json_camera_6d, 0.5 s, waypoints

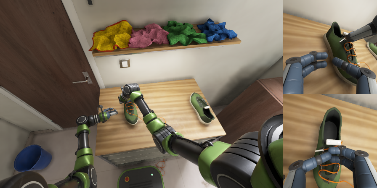R -108 54 944, 7 25 97, 92 -40 3, 0, tips 0 -5 127, 12 5 129, -12 5 129. L -207 122 915, 48 -29 83, 86 -2 -50, 10, tips 0 14 130, 12 -13 130, -12 -13 131. Base. Camera 1787, 0 -60 -80
{"right": {"position": [-0.108, 0.054, 0.944], "rotation": [-0.390, -0.883, 0.259, 0.918, -0.395, 0.034], "gripper": 0.000, "thumb": [0.000, -0.005, 0.127], "index": [0.012, 0.005, 0.129], "middle": [-0.012, 0.005, 0.129]}, "left": {"position": [-0.207, 0.122, 0.915], "rotation": [-0.157, -0.958, -0.239, 0.864, -0.016, -0.504], "gripper": 0.010, "thumb": [0.000, 0.014, 0.130], "index": [0.012, -0.013, 0.130], "middle": [-0.012, -0.013, 0.131]}, "base": [0.000, 0.000, 0.000]}

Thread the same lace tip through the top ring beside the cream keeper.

{"right": {"position": [-0.092, 0.040, 0.927], "rotation": [-0.390, -0.883, 0.260, 0.918, -0.395, 0.034], "gripper": 0.004, "thumb": [0.000, -0.012, 0.130], "index": [0.012, 0.010, 0.131], "middle": [-0.012, 0.010, 0.130]}, "left": {"position": [-0.190, 0.102, 0.922], "rotation": [-0.139, -0.987, -0.080, 0.806, -0.066, -0.588], "gripper": 0.010, "thumb": [0.000, 0.014, 0.130], "index": [0.012, -0.013, 0.130], "middle": [-0.012, -0.013, 0.131]}, "base": [0.000, 0.000, 0.000]}
